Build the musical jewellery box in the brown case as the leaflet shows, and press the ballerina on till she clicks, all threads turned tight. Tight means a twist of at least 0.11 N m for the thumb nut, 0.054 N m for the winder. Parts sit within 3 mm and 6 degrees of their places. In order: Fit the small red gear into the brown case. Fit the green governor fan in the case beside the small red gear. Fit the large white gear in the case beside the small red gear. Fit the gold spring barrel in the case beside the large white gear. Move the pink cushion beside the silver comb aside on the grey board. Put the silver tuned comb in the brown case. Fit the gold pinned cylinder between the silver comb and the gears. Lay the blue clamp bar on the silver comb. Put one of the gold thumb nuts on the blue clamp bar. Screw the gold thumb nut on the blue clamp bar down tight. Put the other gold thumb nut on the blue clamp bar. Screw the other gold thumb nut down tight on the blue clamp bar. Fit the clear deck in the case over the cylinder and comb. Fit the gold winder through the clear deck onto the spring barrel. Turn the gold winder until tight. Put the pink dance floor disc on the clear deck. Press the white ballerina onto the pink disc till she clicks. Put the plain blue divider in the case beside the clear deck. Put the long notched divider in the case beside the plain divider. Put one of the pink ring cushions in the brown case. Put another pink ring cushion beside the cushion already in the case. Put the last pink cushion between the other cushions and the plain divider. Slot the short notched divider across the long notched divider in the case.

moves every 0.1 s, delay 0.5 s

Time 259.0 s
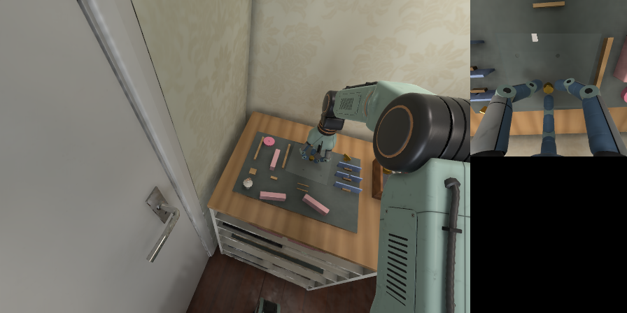C555 R575663365499600500442500581024t500480647i517510646m483510647e565551295

Rt500505500i496498500
Rt500505500i496497500
Rt500500499i496497500m501499499
Rt500502499i499499500m502498499
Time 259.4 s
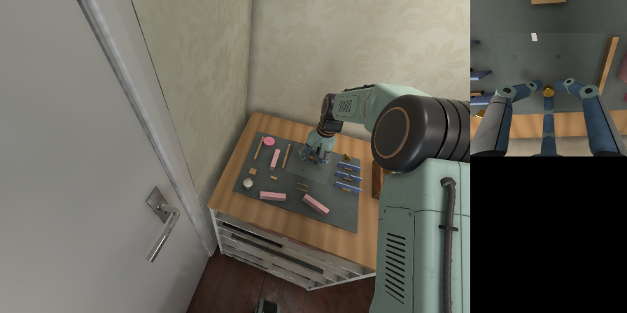C555 R575665366499600500442500581024t500480647i517510646m483510647e565551296

Rt500505497i495497497m507495496
Rt500509497i492495495m511494495
hold
hold
R500496500m509494495
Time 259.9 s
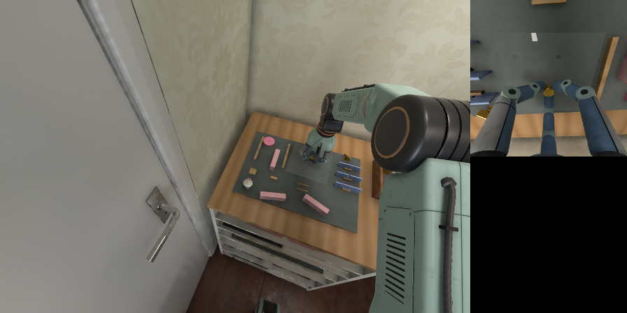C555 R575665366499600500442500581015t500484647i513508647m486508647e565551296

R500490500
R500484500
R500481499
R500484500t500508496i491495495m510493495
R500489500t500509495i490494494m511493494
Rt500510495i489494493m512492493
Ri489493493m513492493
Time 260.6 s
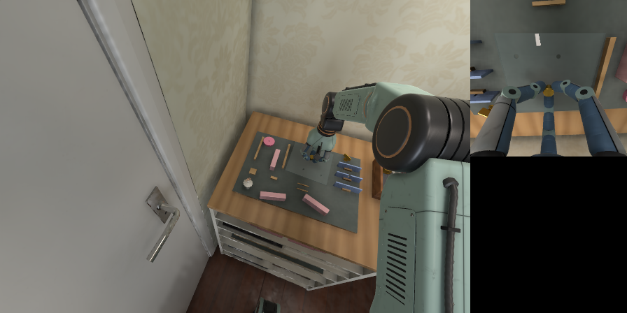C555 R575663365499600500442500581013t500486647i512507646m487508647e565550295

hold
R500499500
hold
hold
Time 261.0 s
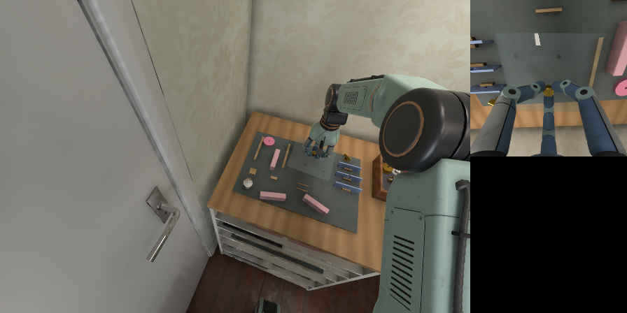C555 R575656365499600500442500581013t500486647i512507646m487508647e565547293

R500494500500501500500
R502486499500503500500
R510475496500511500500
R519469492500522500500
R530472488500536500500
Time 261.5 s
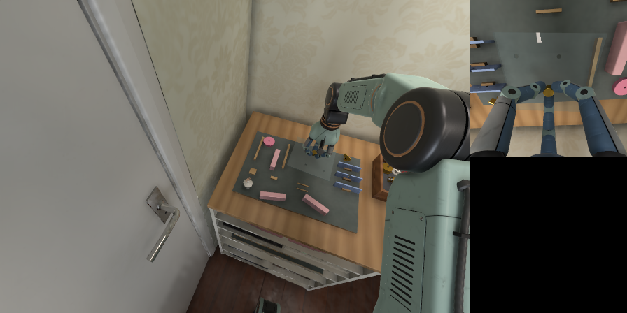C555 R575656365499600500442500581013t500486647i512507646m487508647e565547293

R538480485500546500500
R542489483499551501500
R542495483499551501500
R542498483499551501500
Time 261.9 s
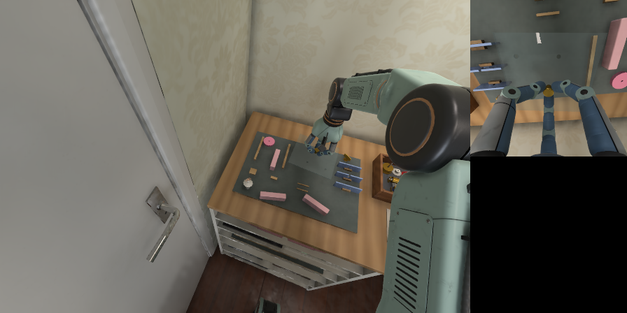C555 R577650365500600500448500585013t500486647i512507646m487508647e565543291

R542499483500550500500
R543500483499551500500
R542500483499551500500i489494494m512491493
R541500483499551500500
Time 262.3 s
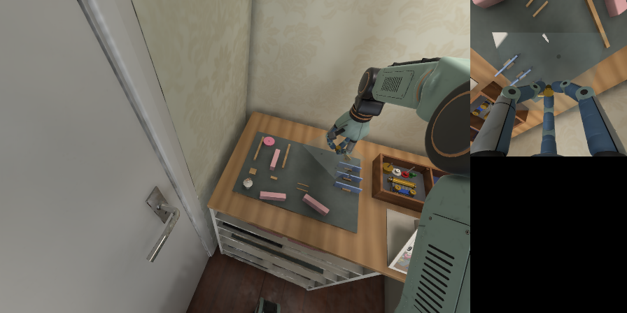C555 R594641358499600500518500598013t500486647i512507646m487508647e573537284

R542500483500551500500
R542500483500551500500
R542501483499551501500
R539502484499548501500
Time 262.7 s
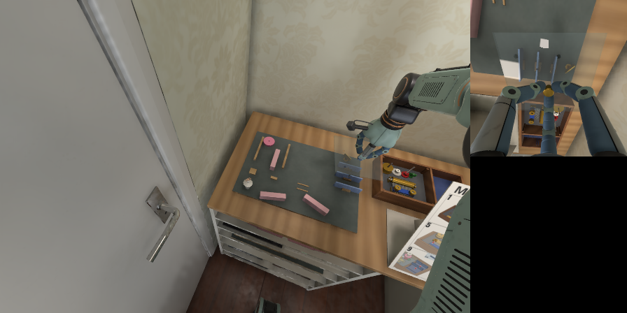C555 R610641351499600500575501566013t500486647i512507646m487508647e580537281

R536504485499544500500
R530506488499537500500
R523508491500529500500
R514508494500518500500
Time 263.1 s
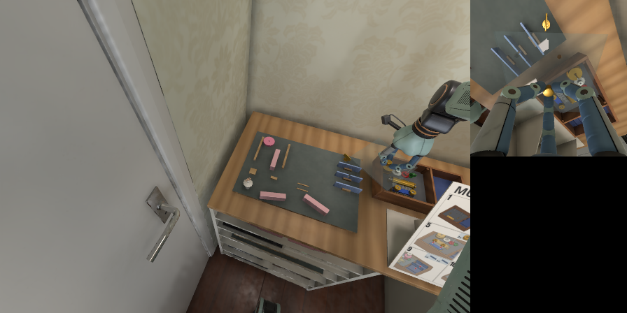C555 R630641343498600501599502486013t500486647i512507646m487507647e590539278

R507508496500508499500
R502505499500503499500
hold
hold
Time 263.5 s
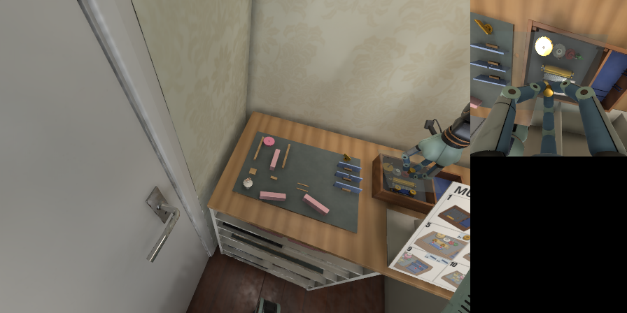C555 R643643337497600500576502435013t500486647i512507646m487507647e596542277

hold
R500502501
R501505502501501500500
R501504502
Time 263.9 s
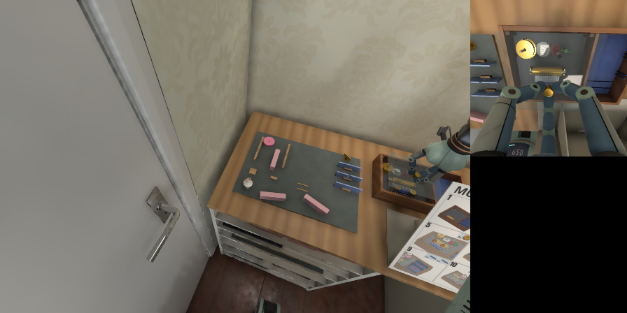C555 R647646335498600501563502423013t500486647i512507646m487507647e598544276

hold
hold
Rt500510495i490493494
Ri489493494m513492493
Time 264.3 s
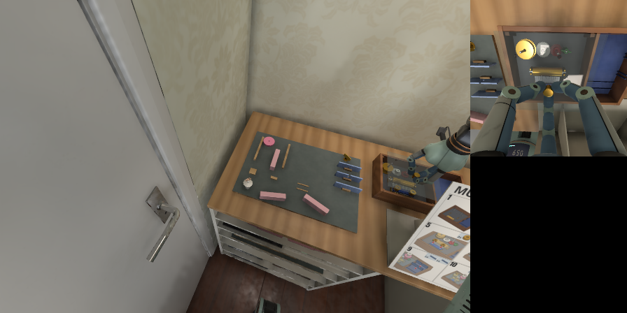C555 R648647336498600501563502422013t500486647i512507646m487507647e599544277

R500501500
R500502500
R500503500
R500503500
R500503500
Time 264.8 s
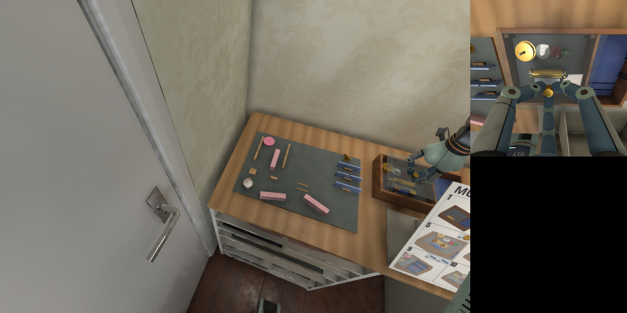C555 R648647336498600502563503422013t500486647i512507646m487507647e599544277

R499503500
R499503500
R500503500
R500503500
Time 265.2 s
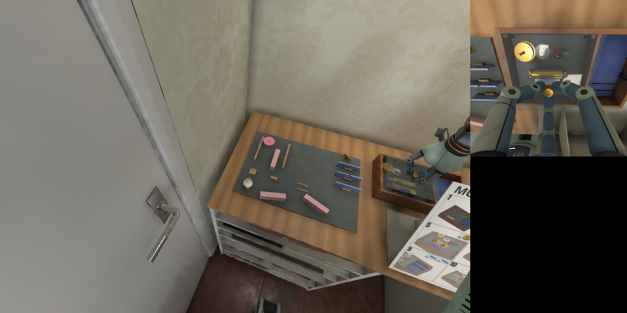C555 R648648336498600502563503422013t500486647i512507646m487508647e599545277

R500503500
R500503500
R500503500
R500503500
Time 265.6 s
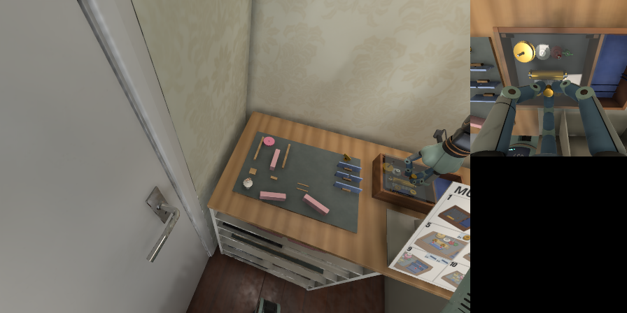C555 R647650336498600502563503422013t500486647i512507646m487508647e599545277

R500503500
R500503500
R500503500
R500503500
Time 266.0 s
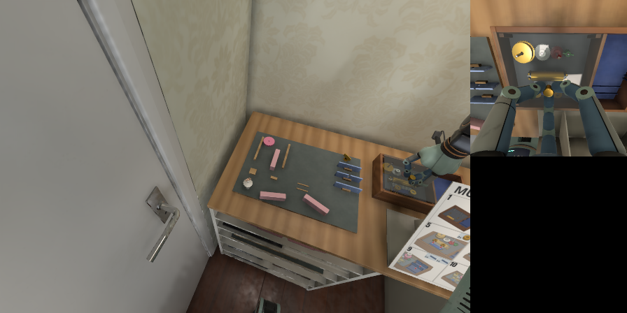C555 R647651336498600502563503422013t500486647i512507646m487508647e599546278

hold
R500500500
hold
hold
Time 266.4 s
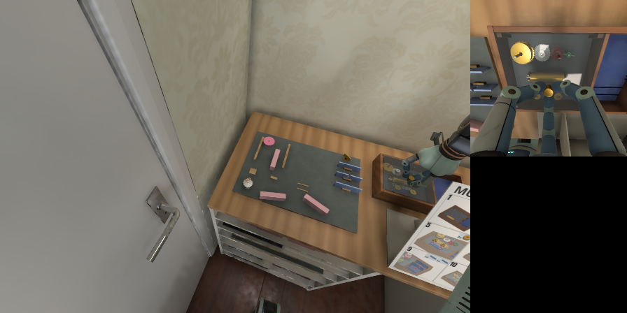C555 R648653336498600502563503422013t500486647i512507646m487508647e599547278

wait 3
R501500500500499500500
R502500500500497500500
R502501500500497500500
R501501501500498500500
R500501502500500500500
R499501502500503500500
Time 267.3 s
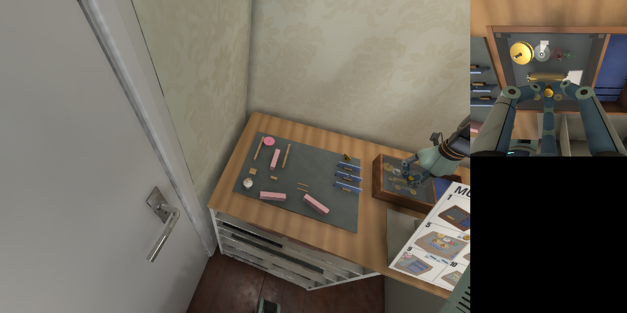C555 R648653336498600502563503422013t500486646i512507646m487508647e600547278

R498501501500505500500
R498500500500506500500
R498501499500505500500
R499501498
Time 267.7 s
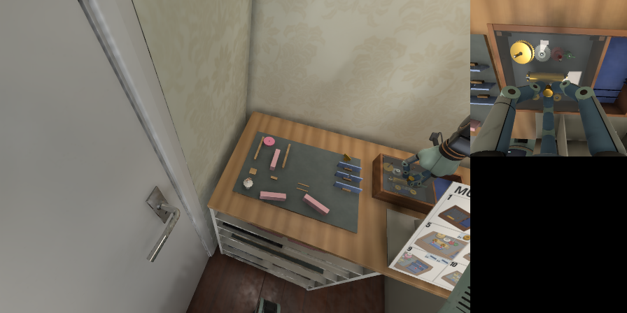C555 R648653336498600502566503425012t500486647i511507646m487507647e600548278

R500501498500499500500
R501501499500496500500
R502499500500496500500
R501500501
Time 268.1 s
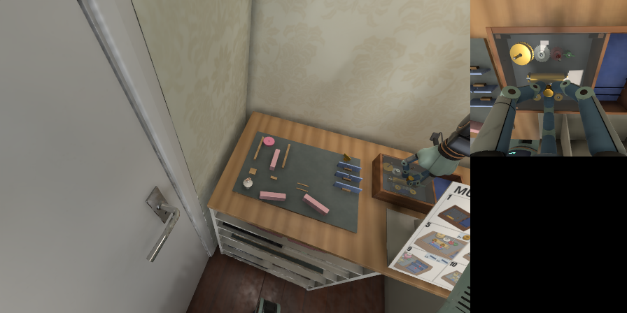C555 R647653336498600502561503421013t500486646i512507646m487508647e599547278

hold
R500500501
hold
hold
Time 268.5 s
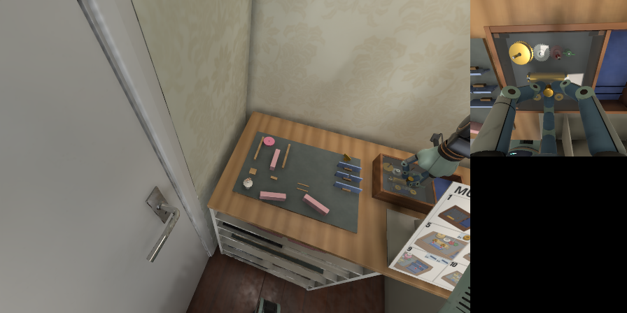C555 R647653336498600502562503421012t500486646i512507646m488508647e600547278

Rt500507497i492495496m509494495
Rt500502499i498499499m503498499
Rt500499500i501501500m499501500
Rt500497500i503502500m497502500
Rt500495500i505502500m495503500
Rt500494500i506503500m494503500
Rm496502500
Ri502501500
hold
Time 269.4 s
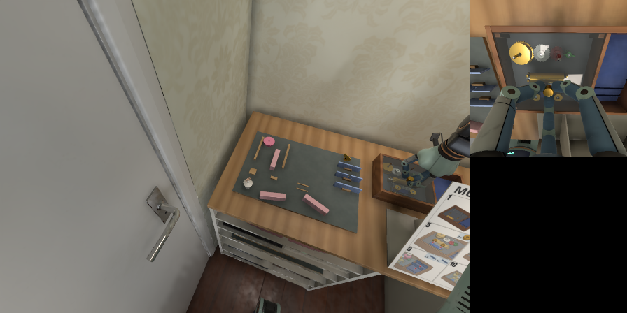C555 R648653336498600502563503422015t500485647i513508646m487508647e600547278

hold
R500494500
R499488501500499500500m500499500
R495485504500495500500
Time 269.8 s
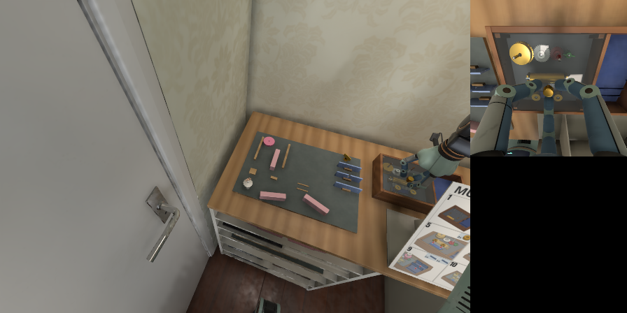C555 R648653336498600502563503422027t500479647i518510646m481511647e600547278

R488486509500489500500t500501499m502499499
R477492518500478499500t500505498i495497498m506497497
R466499528500467499500t500503500i498499500m503499500
R457504535500459499500t500503499i496498498m504497498
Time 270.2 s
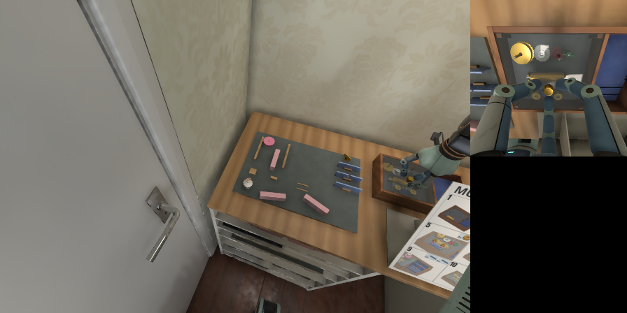C555 R648652336498600502563503422028t500478647i519511646m481511647e599547278

R454507537500457499500t500501501i499500501m500500501
R455507536500458499500t500503499i496498499m504498499
R458507533500460499500t500501501i500500501m500500501
R465507527500467499500t500503499i497498499m504498499
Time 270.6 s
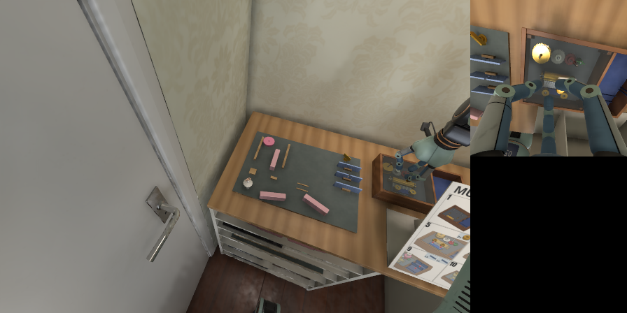C555 R638647344498600501584502446021t500481646i516509645m484509645e594545281

R472505522500474500500t500498501i502501501m499501501
R482503514500482500500t500499501i501500501
R489502508500489500500m498501501
R495501504
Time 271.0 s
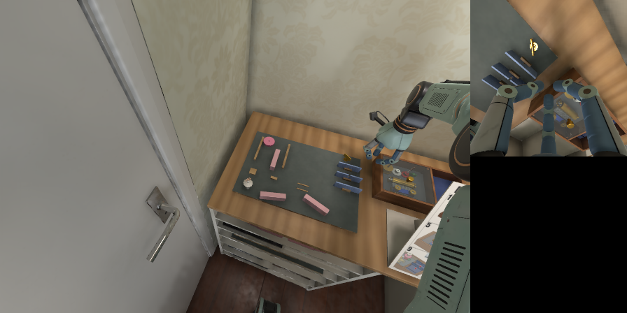C555 R619650359500600500600500506016t500483646i514508645m486508646e585550289

hold
hold
hold
R500506500500496500500
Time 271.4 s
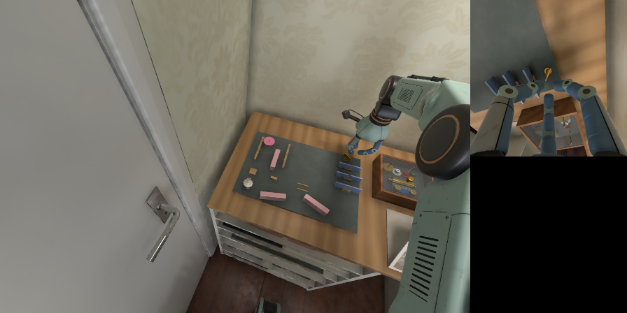C555 R610652366500600499594500535018t500483647i515508646m486508646e581554293

R500513501500492500500
R500520502500490500500
R500524501500490500500
R500521500500494500500
R500513500
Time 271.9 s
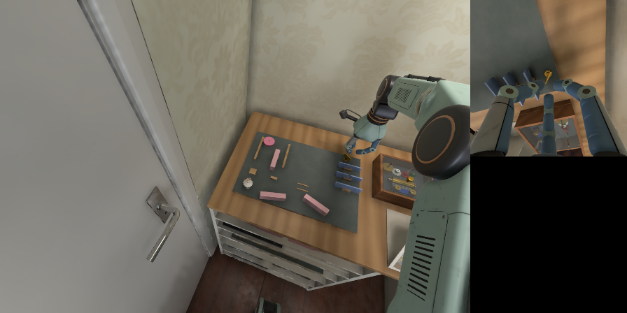C555 R610652367500600500593500536018t500483647i515508647m486508646e581555293

R500505500
R500502500
hold
R500500500t500506500i496498500m504498500
